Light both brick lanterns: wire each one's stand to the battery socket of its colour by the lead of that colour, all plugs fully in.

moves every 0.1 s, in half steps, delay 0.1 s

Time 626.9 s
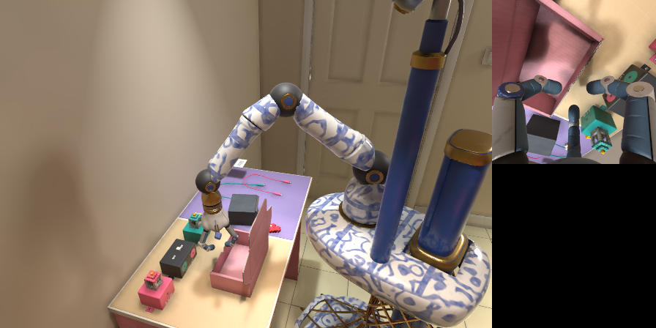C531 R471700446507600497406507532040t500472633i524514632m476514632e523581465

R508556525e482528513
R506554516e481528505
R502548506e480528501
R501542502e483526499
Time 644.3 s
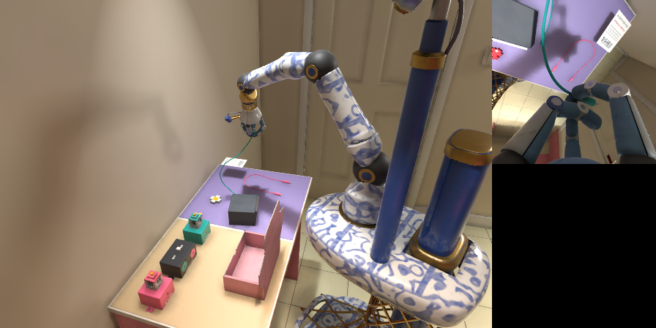C531 R500650550505598522524478595014t500528602i509500631m492500631e551563483

R477458448502448499500
R475464445502448499500
R475468443502448499500
R473472437502446499500
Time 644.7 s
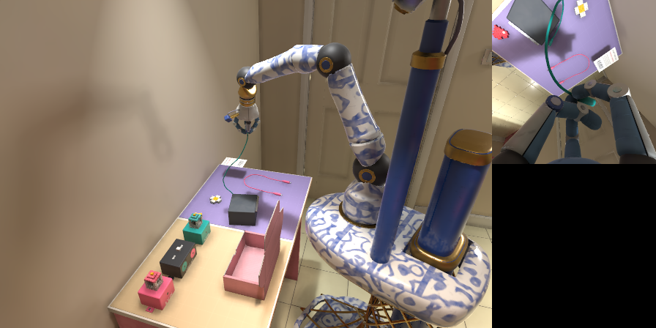C531 R495641539496597524484476596014t500528602i509500631m492500631e558557476

R473478434500446500500
R472484429500448500500
R470488424501448502500
R469494419501448502500
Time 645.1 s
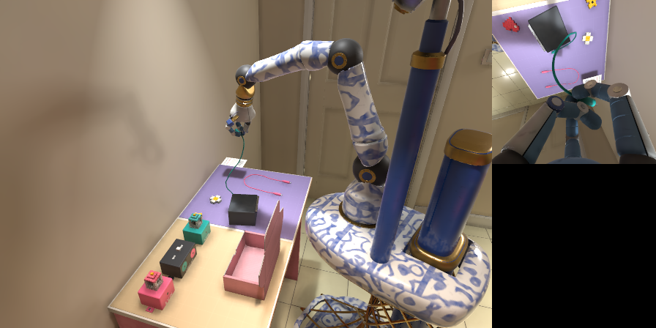C531 R489637524487597521448475581014t500528602i509500631m492500631e564554471

R467496415500446500500
R467498415500446500500
R467498415498448501500
R467498415498448501500
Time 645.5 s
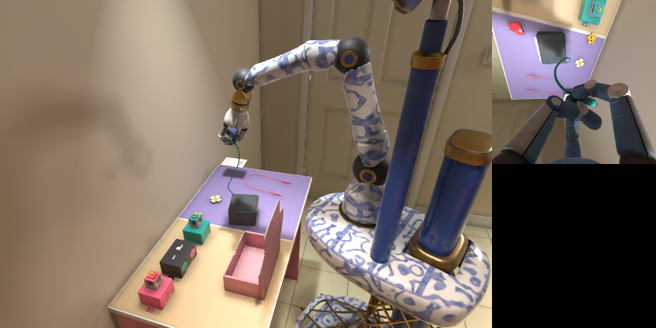C531 R481636505478596515420474554014t500528602i509500631m492500631e567552466

R467496418500450503500
R469498419500456503500
R470500421500464500500
R471500422500472500500
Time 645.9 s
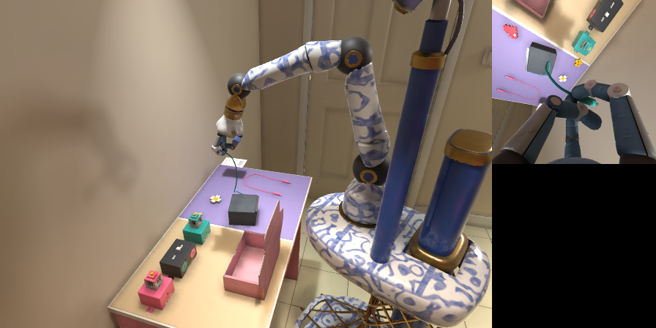C531 R474636487473596507406473522014t500528602i509500631m492500631e567552464

R471500425498478501500
R473500428498484501500
R473502428498490501500
R475502430498492501500
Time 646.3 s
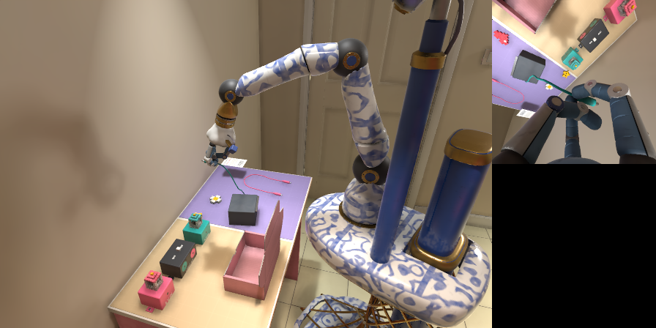C531 R468636470473596503404473508014t500528602i509500631m492500631e564552462

R476502428498494501500
R478502437500496500500
R481500443500496500500
R484500453498496501500
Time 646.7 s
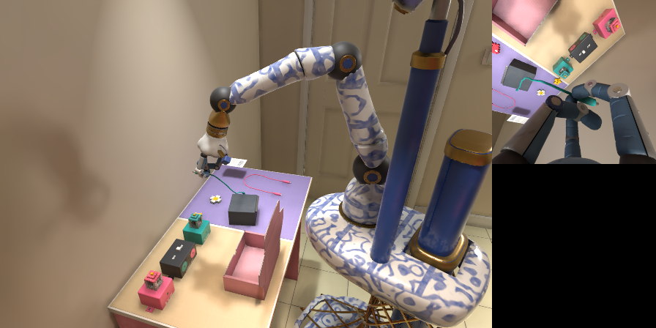C531 R463636455472596501404472504014t500528602i509500631m492500631e559554460

R487500463498496501500
R492500475
R496500485500498500500
R498500494
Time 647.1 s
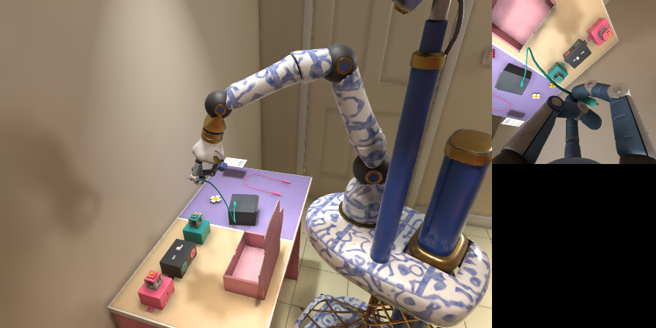C531 R461637448472596500404472502014t500528602i509500631m492500631e556555459

hold
hold
hold
hold
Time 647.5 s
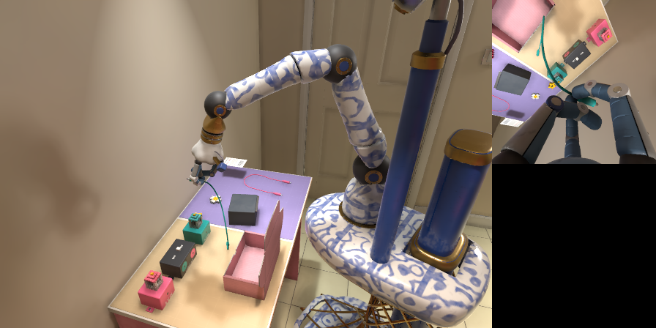C531 R461637448472596500404472501014t500528602i509500631m492500631e556555459

hold
hold
hold
hold
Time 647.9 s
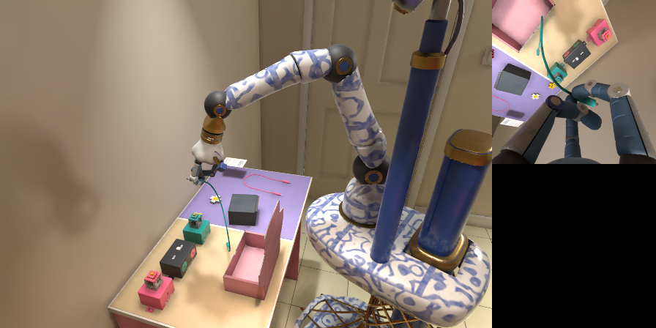C531 R461637448472596500404472501014t500528602i509500631m492500631e556555459

hold
hold
hold
hold
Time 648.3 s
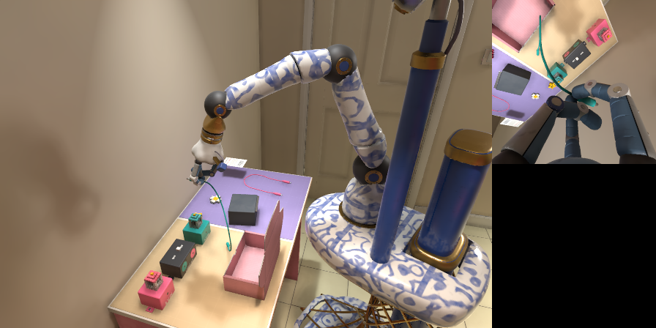C531 R461637448472596500404472501014t500528602i509500631m492500631e556555459

hold
hold
hold
hold
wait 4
